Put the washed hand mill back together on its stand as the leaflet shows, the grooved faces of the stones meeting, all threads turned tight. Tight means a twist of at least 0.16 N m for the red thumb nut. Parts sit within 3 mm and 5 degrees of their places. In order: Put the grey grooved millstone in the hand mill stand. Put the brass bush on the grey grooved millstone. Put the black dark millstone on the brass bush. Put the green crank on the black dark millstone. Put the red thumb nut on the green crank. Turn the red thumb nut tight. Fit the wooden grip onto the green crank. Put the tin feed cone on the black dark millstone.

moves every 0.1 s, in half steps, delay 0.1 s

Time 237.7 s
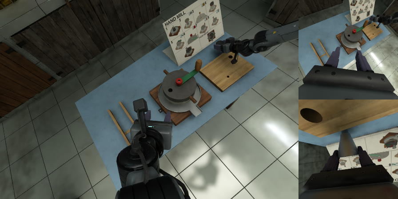C564 R579696431468559574408500460057e648596357 L487606286508573567599501487049e515553170

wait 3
R499478498
R494456496
R480432489500498500500e525460507
R464420474500496500500
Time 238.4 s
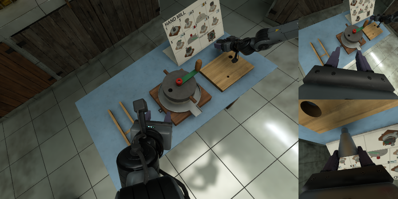C564 R578690430468559574408500460057e652591358 L487606286508573567599501487049e515553170

R445424460500492500500
R432434448500488500500
R424438444500486500500
R424440444500484500500
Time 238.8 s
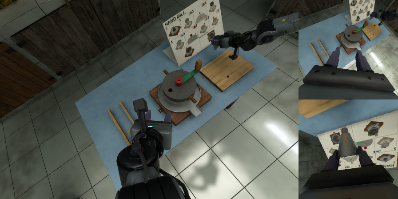C564 R566674420463559572411500454057e654586359 L487606286508573567599501487049e515553170

R424440444500480500500
R423440442500480500500
R423440442500480500500e480484504
R423440442500478500500e475480503
